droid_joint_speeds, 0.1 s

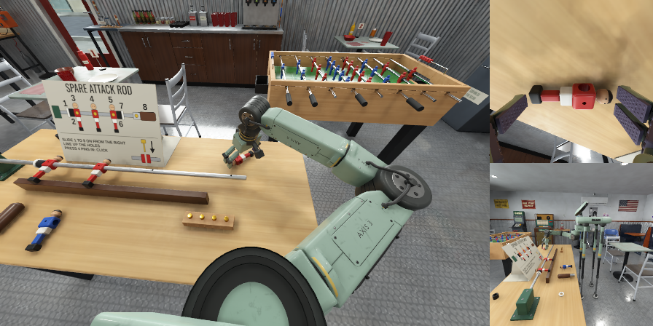R joints 56 90 -79 119 -91 84 -158, 698 70 21, 22 19 -96, -67 74 0, 120. Torso joints 606. Base. Camera 235 8 494, 67 7 -74, 10 -99 0

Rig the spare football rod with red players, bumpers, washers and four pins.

[-0.02, -0.02, -0.05, 0.01, -0.05, -0.03, 0.02, 0.00, 0.000, 0.000, 0.000, 0.00]
